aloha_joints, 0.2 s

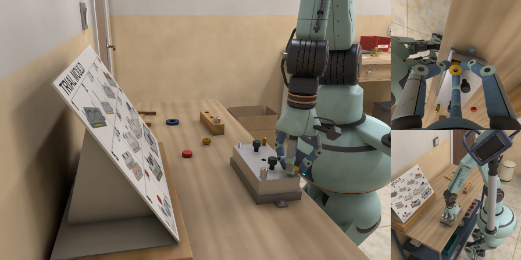R joints -48 12 133 -12 30 67, 217 254 78, 1 0 -100, 99 -16 0, 23, tips 0 -20 146, 16 9 147, -17 10 146. Torso joints 270. Base. Camera 562 871 428, -17 -92 -36, -98 18 0
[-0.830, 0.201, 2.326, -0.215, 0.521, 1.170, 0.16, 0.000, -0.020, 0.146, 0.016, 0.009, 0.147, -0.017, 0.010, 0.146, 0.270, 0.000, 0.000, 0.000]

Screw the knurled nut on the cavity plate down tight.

[-0.830, 0.201, 2.327, -0.215, 0.521, 1.170, 0.04, 0.000, -0.001, 0.136, -0.007, -0.004, 0.130, 0.005, -0.003, 0.132, 0.270, 0.000, 0.000, 0.000]
